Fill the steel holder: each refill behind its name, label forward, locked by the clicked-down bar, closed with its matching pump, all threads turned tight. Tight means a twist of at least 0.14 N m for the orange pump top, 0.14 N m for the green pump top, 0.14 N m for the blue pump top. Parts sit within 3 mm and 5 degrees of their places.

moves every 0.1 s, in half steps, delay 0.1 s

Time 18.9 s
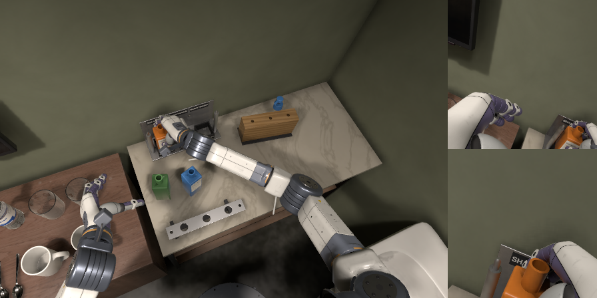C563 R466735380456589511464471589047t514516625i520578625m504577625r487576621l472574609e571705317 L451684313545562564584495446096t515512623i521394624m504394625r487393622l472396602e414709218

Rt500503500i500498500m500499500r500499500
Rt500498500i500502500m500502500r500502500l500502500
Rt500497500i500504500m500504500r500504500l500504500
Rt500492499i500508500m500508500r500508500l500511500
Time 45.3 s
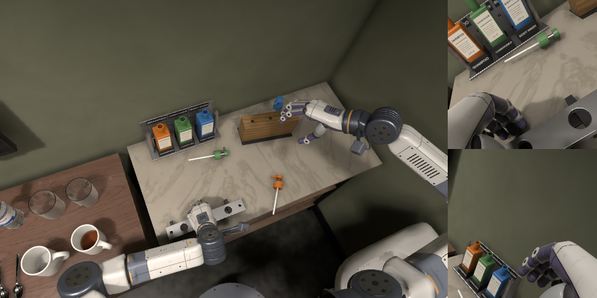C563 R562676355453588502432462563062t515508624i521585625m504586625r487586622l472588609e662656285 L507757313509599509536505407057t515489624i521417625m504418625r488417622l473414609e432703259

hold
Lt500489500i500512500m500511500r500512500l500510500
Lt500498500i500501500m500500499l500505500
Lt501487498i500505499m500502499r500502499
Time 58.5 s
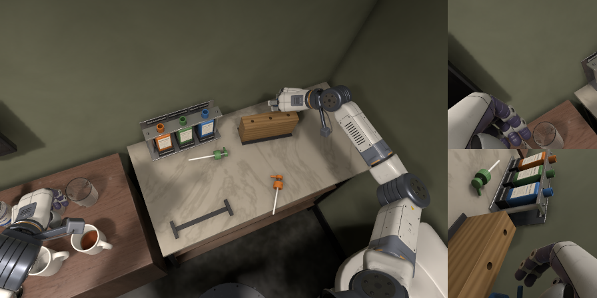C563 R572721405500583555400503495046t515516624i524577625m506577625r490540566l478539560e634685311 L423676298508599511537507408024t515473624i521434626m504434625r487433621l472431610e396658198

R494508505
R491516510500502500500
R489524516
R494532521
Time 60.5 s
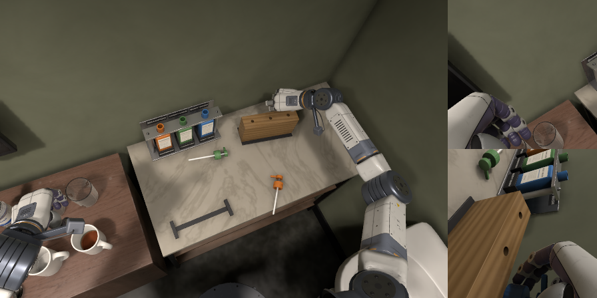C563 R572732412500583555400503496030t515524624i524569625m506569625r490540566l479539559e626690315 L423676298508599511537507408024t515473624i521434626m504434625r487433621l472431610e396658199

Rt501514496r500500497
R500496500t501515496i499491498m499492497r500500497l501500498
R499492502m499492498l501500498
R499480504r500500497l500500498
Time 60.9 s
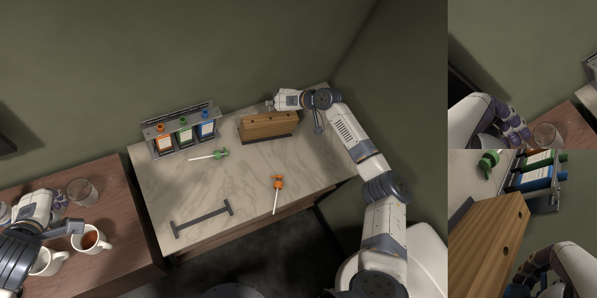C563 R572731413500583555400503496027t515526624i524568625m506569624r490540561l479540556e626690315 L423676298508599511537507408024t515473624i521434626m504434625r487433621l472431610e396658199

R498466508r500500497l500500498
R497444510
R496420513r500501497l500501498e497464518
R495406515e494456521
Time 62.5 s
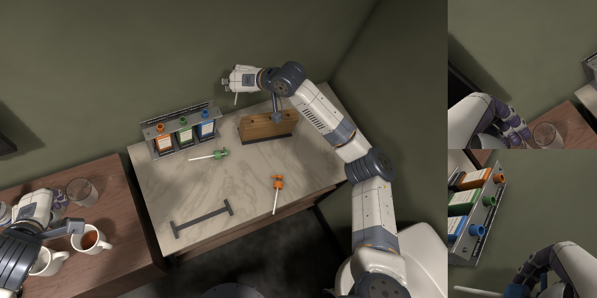C563 R526692403501579561400501500027t515526624i524568625m506568625r490543556l478541551e611678327 L423676298508599511537507407024t515473624i521434626m504434625r487433621l472431610e396658199

R394478463506502502500
R413482470506500502500
R442488479504500501500
R470492489
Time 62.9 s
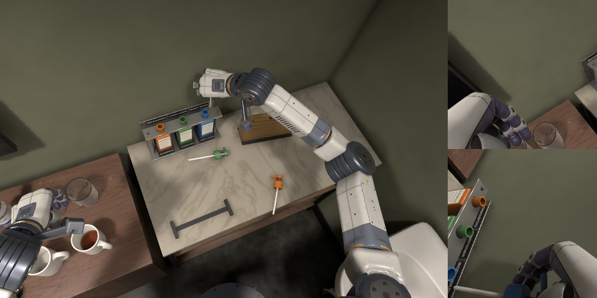C563 R506688396500577564400500500027t515526624i524568625m506568625r490543556l478541551e598677330 L423676298508599511537507408024t515473624i521434626m504434625r487433621l472431610e396657198

hold
R498500499
hold
hold
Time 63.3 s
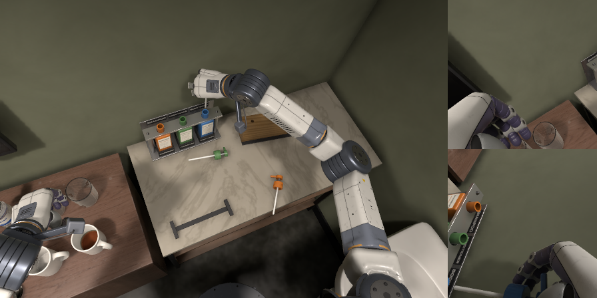C563 R504687395500576564400500501027t515526624i524568625m506568625r490543556l478541551e595677330 L423676298508599511537507408024t515473624i521434626m504434625r487433621l472431610e396657198

R500506500498498499500
R499510502496496499500
R499514502496496499500
R499514502496496501500
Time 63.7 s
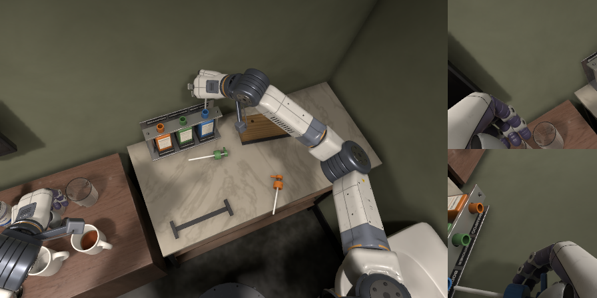C563 R504688395500577563400500499027t515526624i524568625m506568625r490543556l478541551e595677330 L423676298508599511537507408024t515473624i521434626m504434625r487433621l472431610e396657198

R498514501
R499516502498498499500
R500530500
R500548500
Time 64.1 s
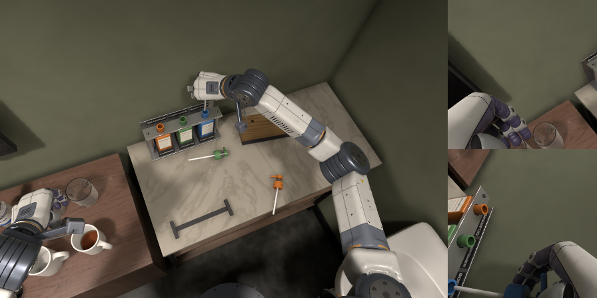C563 R503691395498579562400500497027t515526624i524568625m506568625r490543556l478541551e594678330 L423676298508599511537507408024t515473624i521434626m504434625r487433621l472431610e396657198

R500570500
R502582501
R500584500
R500574500
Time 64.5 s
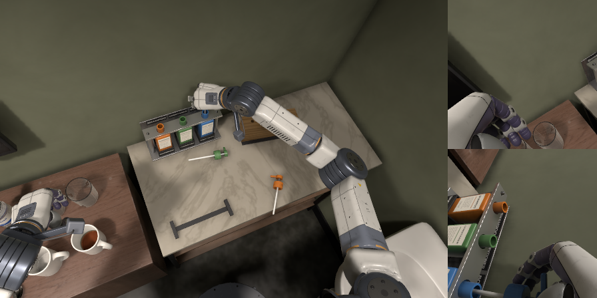C563 R503706395499579561400500497027t515526624i524568625m506568625r490543556l478541551e595684328 L423676298508599511537507408024t515473624i521434626m504434625r487433621l472431610e396657198

R498554499
R501534498
R500516500
hold
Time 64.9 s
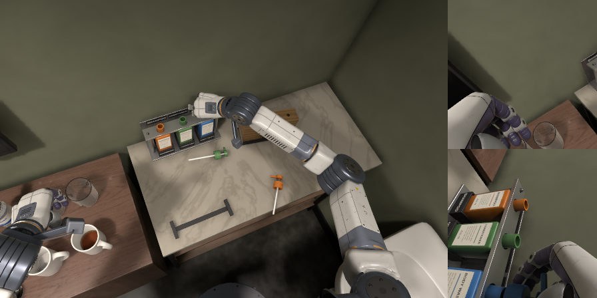C563 R503716395499579562400500497027t515526624i524568625m506568625r490543556l478541551e596690326 L423676298508599511537507408024t515473624i521434626m504434625r487433621l472431610e396657198

R500500500
hold
hold
hold
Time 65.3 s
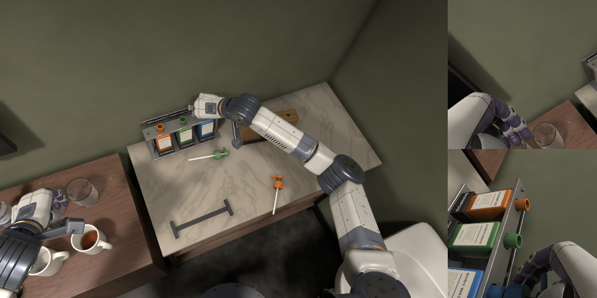C563 R503716395498579562400500497027t515526624i524568625m506568625r490543556l478541551e596690326 L423676298508599511537507408024t515473624i521434626m504434625r487433621l472431610e396657198

R501502498501500498500
R501506498
R500508500
R500514500
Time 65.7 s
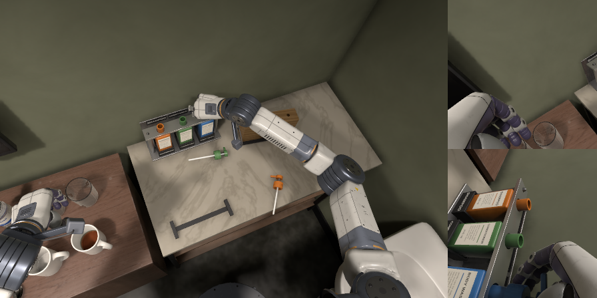C563 R504716395499579562400501497027t515526624i524568625m506568625r490543556l478541551e596690326 L423676298508599511537507408024t515473624i521434626m504434625r487433621l472431610e396657198

R500516500
R500516500
R500510500
hold
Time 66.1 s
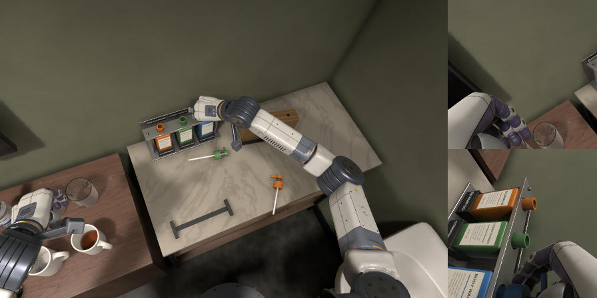C563 R504719395499579562400501497027t515526624i524568625m506568625r490543556l478541551e596691325 L423676298508599511537507408024t515473624i521434626m504434625r487433621l472431610e396657198

R500502500t500515496
hold
hold
hold
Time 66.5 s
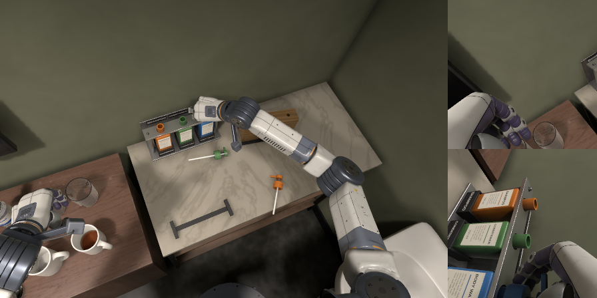C563 R504719395499579562400501497027t515526624i524568625m506568625r490543556l478541551e596691325 L423676298508599511537507408024t515473624i521434626m504434625r487433621l472431610e396657198

R499500502t500511497i499494499m500494498
Rt500504499i500498499m500498499
Rt500499500i500501500m500501500
Rt500497500i500503500m500503500
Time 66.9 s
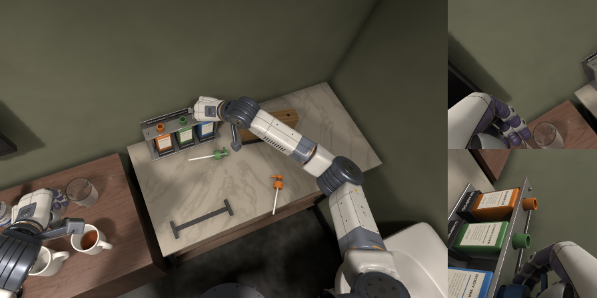C563 R503719395499579562400501497029t515525624i524568625m506569625r490543556l478541551e596691325 L423676298508599511537507408024t515473624i521434626m504434625r487433621l472431610e396657198

Rt500495500i500505500m500505500
Rt500493500i500508500m500508500r500498503l500500503
R500498500i500506500m500506500r500497504l500499503
Rr500499505l501498506
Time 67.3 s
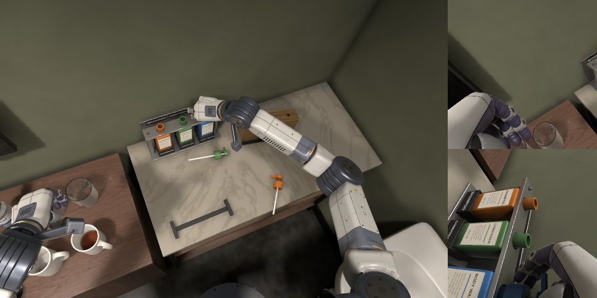C563 R503720395499579562400501497041t515519624i524575625m506575625r490542557l478541552e596691325 L423676298508599511537507408024t515473624i521434626m504434625r487433621l472431610e396657198

R500496500r500499503l500499503
R500488500
R501476498500502500500r500500502l500500502
R497462491497506503500r500500502
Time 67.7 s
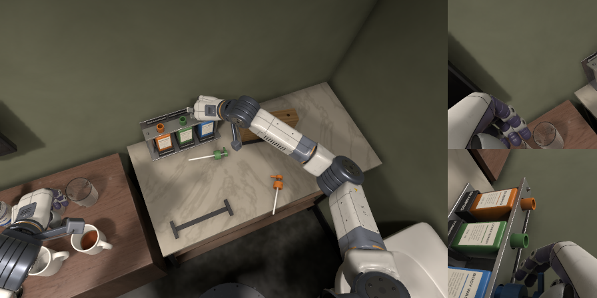C563 R503718395499579562400501497045t515517624i524577625m506577625r490541561l478540556e596691325 L423676298508599511537507408024t515473624i521434626m504434625r487433621l472431610e396657198

R492456477493516508500
R483466451486532519500r500500502l501500502
R477486431479546527500r500500502
R482508428476552532500r500500502
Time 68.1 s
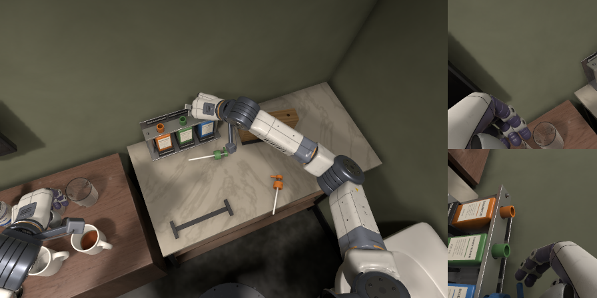C563 R501711389501583556401493513045t515517624i524577625m506577625r490541564l478540558e596690326 L423676298508599511537507408024t515473624i521434626m504434625r487433621l472431610e396657198

R495522438473556534500e502552473
R515542455473556534500
R530556469473556534500r500500501
R543568481474554532500l500499500
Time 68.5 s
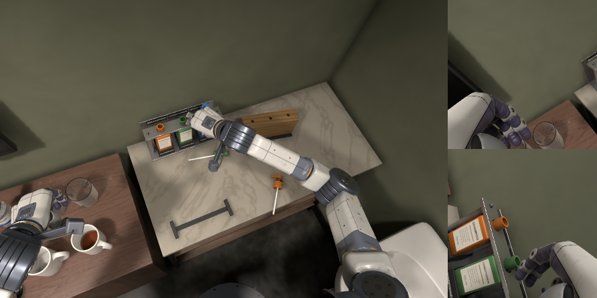C563 R502717377499591541417477550045t515517624i524577625m506577625r490541565l479540559e596701320 L423676298508599511537507408024t515473624i521434626m504434625r487433621l472431610e396657198

R550574486474554532500
R554578487474556532500
R551574488476554532500
R548570487476552531500
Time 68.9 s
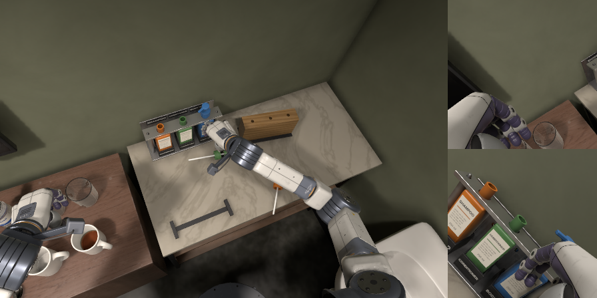C563 R511731373490596525448473581045t515517624i524577625m506577625r490541566l479539559e601714310 L423676298508599511537507408024t515473624i521434626m504434625r487433621l472431610e396657198

R543564488479546527500
R532546491484534518500
R520530496490522512500
R509512498
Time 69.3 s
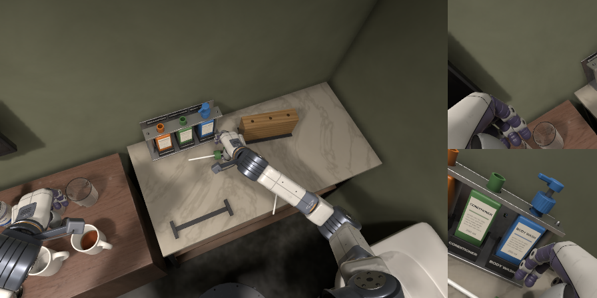C563 R519743371480596517477478595045t515517624i524577625m506577625r490541566l479539559e604723299 L423676298508599511537507408024t515473624i521434626m504434625r487433621l472431610e396657198

hold
R500500500
hold
hold
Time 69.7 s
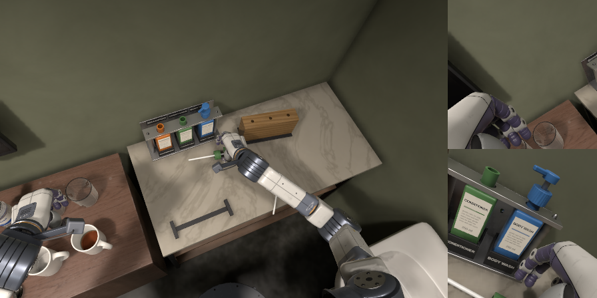C563 R519744370479596517480479596045t515517624i524577625m506577625r490541566l479539559e604724297 L423676298508599511537507408024t515473624i521434626m504434625r487433621l472431610e396657198

R498506501
R498514501
R493530504
R489544507
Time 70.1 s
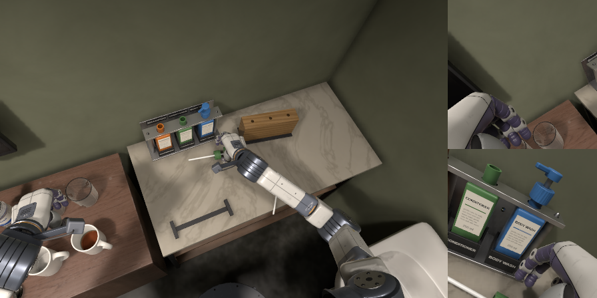C563 R519745371479596517480479596045t515517624i524577625m506577625r490541566l479539559e604724297 L423676298508599511537507408024t515473624i521434626m504434625r487433621l472431610e396657198

R487550509
R491546508
R493536504
R495524503 L500500500
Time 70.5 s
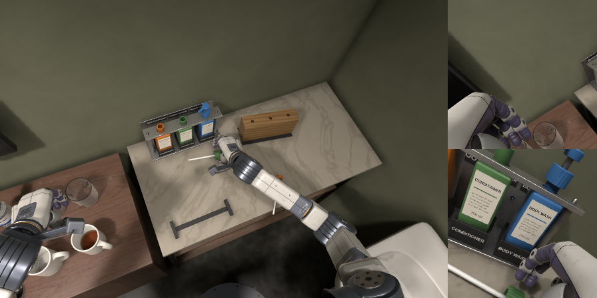C563 R517755372479596517480479596045t515517624i524577625m506577625r490541566l479539559e601726295 L423676298508599511537507408024t515473624i521434626m504434625r487433621l472431610e396657198

R497512503
hold
R500500500
hold
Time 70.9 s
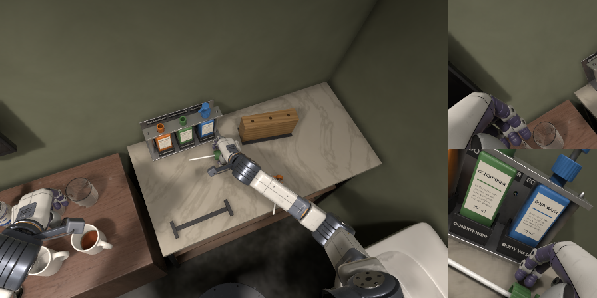C563 R516757373479596517480479596045t515517624i524577625m506577625r490541566l479539559e600727295 L423676298508599511537507408024t515473624i521434626m504434625r487433621l472431610e396657198

hold
Rt500507500i500494500m500494500
Rt500512500i500489500m500489500
Ri500489500m501489500
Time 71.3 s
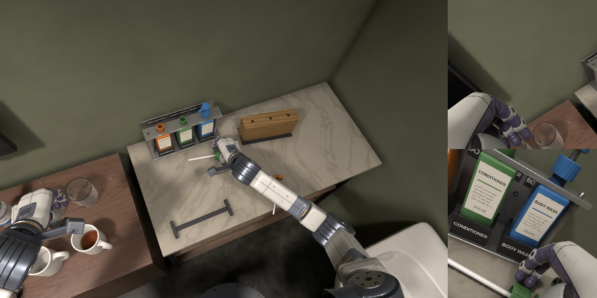C563 R516757373479596517480479596040t515519624i524574625m506574625r490541566l479539559e600727295 L423676298508599511537507408024t515473624i521434626m504434625r487433621l472431610e396657198

Rt501501500i500500501m501500500
Rt501507499i499499500m500499499r500500498l500501499
Rt502514497i499496499m499496498r500500497l501500497
R500498500t501515496i499493498m499493498l501501497
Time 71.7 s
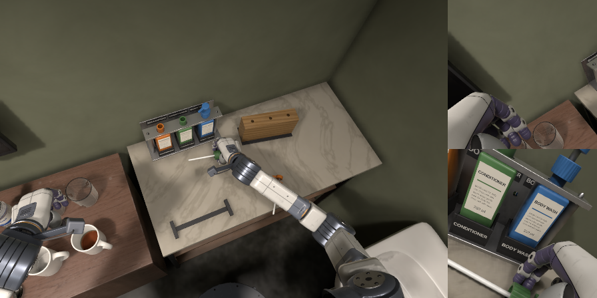C563 R516757373479596517480479596031t515525624i523570626m506570625r490541565l478539559e600727295 L423676298508599511537507408024t515473624i521434626m504434625r487433621l472431610e396657198

R500490500t501516496i499490497m500490497r500500497e505494506
R498476499r500500497l501501498e503490509
R494454500506496493500l500500498e501486519
R485434500515488484500t501516496r500500497l500500498
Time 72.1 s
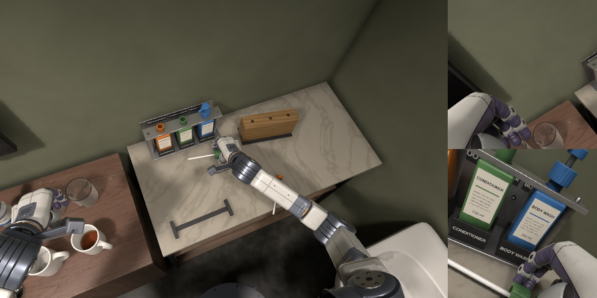C563 R516754372479596517480479596028t515525624i523569625m506569625r490541562l479540555e601726296 L423676299508599511537507408024t515473624i521434626m504434625r487433621l472431610e396657198

R472414502529478471500
R460406501539472461500m499492498r500501497l500501498
R456402500542468456500
R454404499543468454500
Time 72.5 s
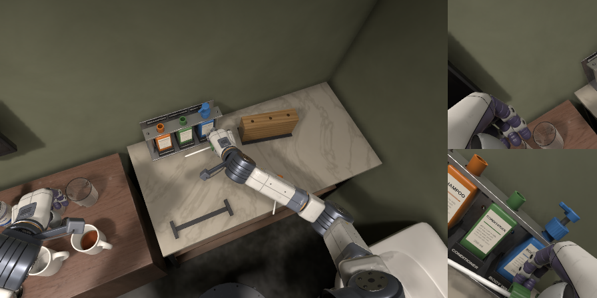C563 R511737373495593535460466585028t515525624i523569625m506569625r490541559l479540553e598721302 L423676298508599511537507408024t515473624i521434626m504434625r487433621l472431610e396657198

R456402500543466454500i500492498r500501498l500501498
R458404500543466454500e481446551
R460406501544466457500e485442550
R460406501544466457500r499501499
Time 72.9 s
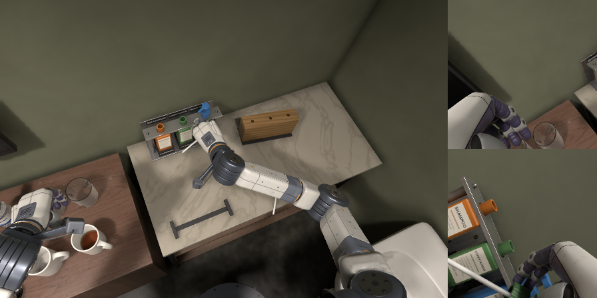C563 R503717374512578562431462561028t515525624i524569625m506569625r490542557l478542551e593712312 L423676298508599511537507408024t515473624i521434626m504434625r487433621l472431610e396657198

R460406501543466454500
R462406503543466454500
R460416507542466456500
R459428517542468456500
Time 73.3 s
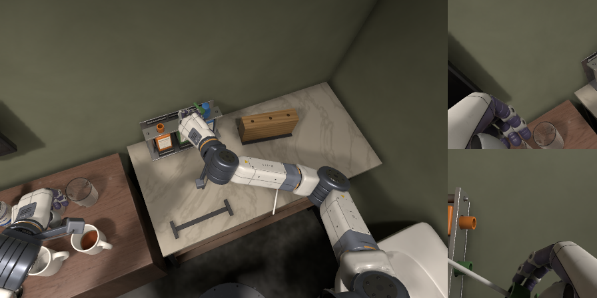C563 R495697376515550585409473532028t515525624i524569625m506569625r490543556l478542551e590700321 L423676298508599511537507408024t515473624i521434626m504434625r487433621l472431610e396657198

R458454538542470458500
R460478551538472463500
R469498547527478472500e500466515
R482502534515486484500
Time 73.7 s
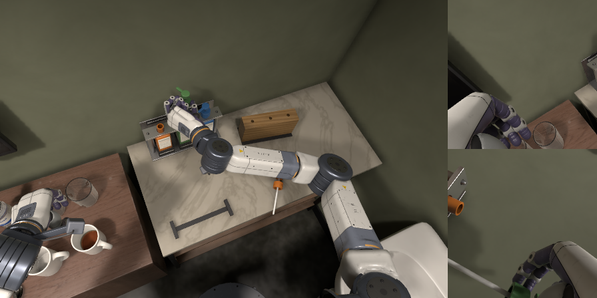C563 R487688384507522597400495508028t515525624i524569625m506569625r490543556l478542551e588690327 L423676298508599511537507408024t515473624i521434626m504434625r487433621l472431610e396657198

R491502518507492492500
hold
hold
hold
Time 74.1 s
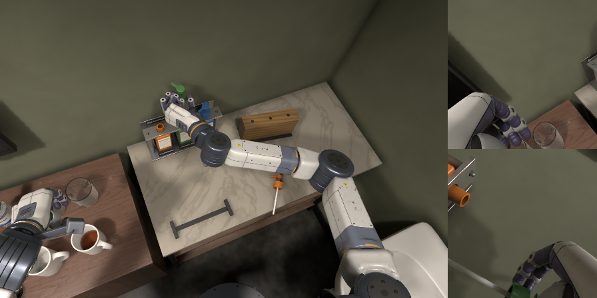C563 R485688387503517598400500503028t515525624i524569625m506569625r490543556l478542551e588687328 L423676298508599511537507408024t515473624i521434626m504434625r487433621l472431610e396657198

R501506498501504502500
R499510498501506502500
R497514495502508501500
R499510498502508501500
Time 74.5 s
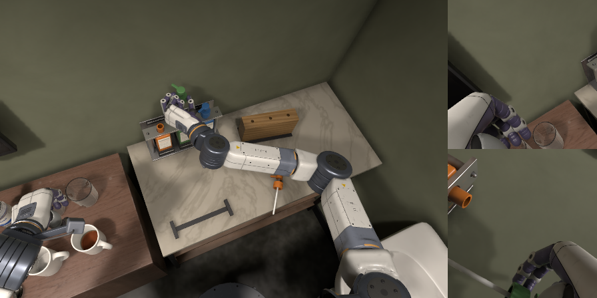C563 R485689387506517598400499506028t515525624i524569625m506569625r490543556l478542551e587688327 L423676298508599511537507408024t515473624i521434626m504434625r487433621l472431610e396657198

R499514498
R500518500
R500532500
R500548500
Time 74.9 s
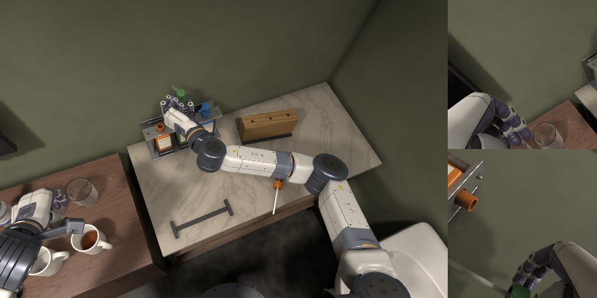C563 R485692386509516598400499509028t515525624i524569625m506569625r490543556l478542551e585690327 L423676298508599511537507408024t515473624i521434626m504434625r487433621l472431610e396657198

R500568500
R500582500
R500584500e499536481
R500576500e497530482
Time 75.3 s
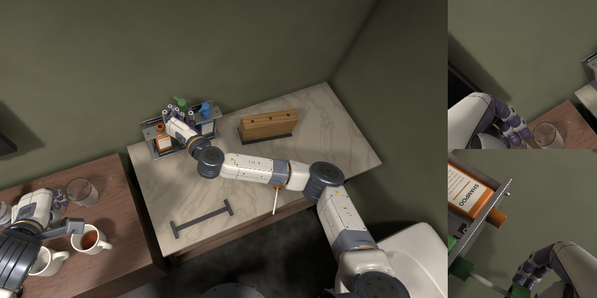C563 R485706386509516598400499509028t515525624i524569625m506569625r490543556l478542551e585697323 L423676298508599511537507408024t515473624i521434626m504434625r487433621l472431610e396657198

R500556500e498522487
R501534498
R501516498
hold
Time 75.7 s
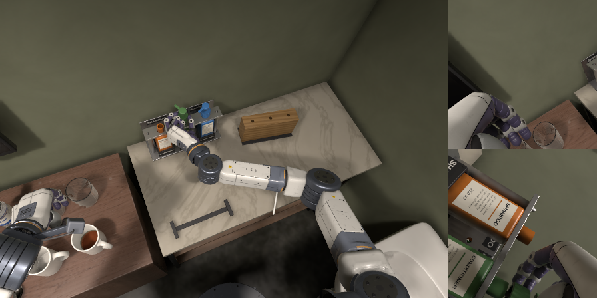C563 R485716386509516598400499509028t515525624i524569625m506569625r490543556l478542551e585702321 L423676298508599511537507408024t515473624i521434626m504434625r487433621l472431610e396657198

hold
hold
R499500502
R499502502498500499500
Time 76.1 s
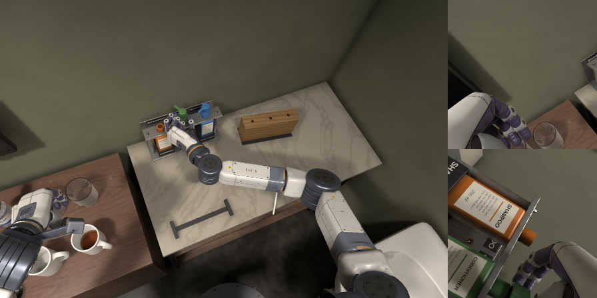C563 R485716386508516598400499509028t515525624i524569625m506569625r490543556l478542551e585702320 L423676298508599511537507408024t515473624i521434626m504434625r487433621l472431610e396657198

R499504502
R500506500
R500512500
R500516500
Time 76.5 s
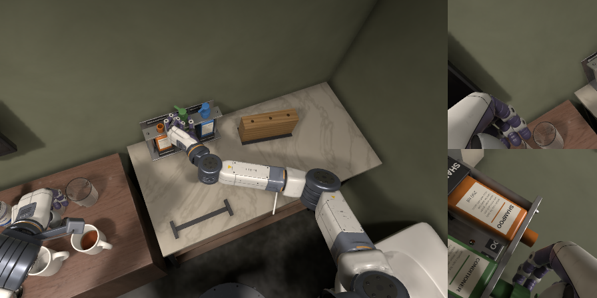C563 R485718386509517598400499509028t515525624i524569625m506569625r490543556l478542551e585702320 L423676298508599511537507408024t515473624i521434626m504434625r487433621l472431610e396657198

R500516500
R500512500
hold
hold
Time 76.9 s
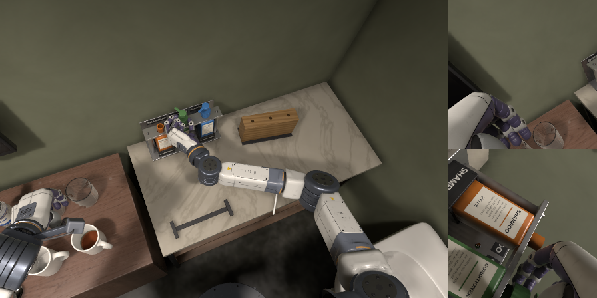C563 R484720386508517598400499509028t515525624i524569625m506569625r490543556l478542551e584703320 L423676298508599511537507408024t515473624i521434626m504434625r487433621l472431610e396657198

hold
R501500498t500508498i499496499m500496498
Rt501500500i500499500m500499500
R501500498t500498500i500502500m500502500
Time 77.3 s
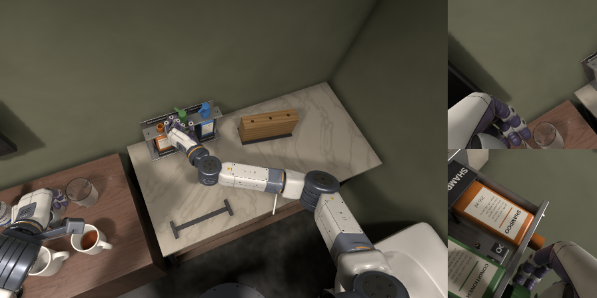C563 R484720386509517598400499509030t515525624i524569625m506569625r490543556l478542551e584704319 L423676298508599511537507408024t515473624i521434626m504434625r487433621l472431610e396657198

Rt500496500i500504500m500504500
Rt500493500i500508500m500508500r500499502l500499501
Ri500507500r501497503l501497503
Ri500504500m500504500r500498506l501498505
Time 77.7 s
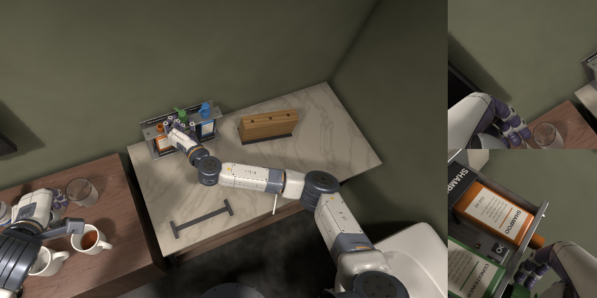C563 R485720386509517598400499509040t515520624i524575625m506575625r490542557l478541551e585704319 L423676298508599511537507408024t515473624i521434626m504434625r487433621l472431610e396657198

Rr500499504
R500496494r500500503l500500502
R501490484r500500502l500501503
R507484469496500501500r500500502
